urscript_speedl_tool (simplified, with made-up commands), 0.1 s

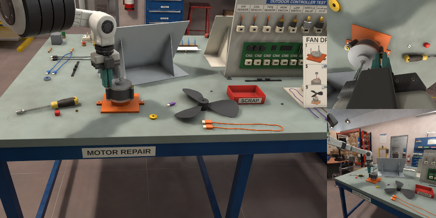R -199 490 1015, 0 100 0, -85 0 -53, 9. Base. Camera 1479, 2 51 86, 100 -4 0

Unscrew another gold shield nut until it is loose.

speedl(in_tool([0.000, 0.000, 0.000, -0.01, -0.02, -2.02]), a=5)
rq_move(255)
set_base([0.000, 0.000, 0.00])
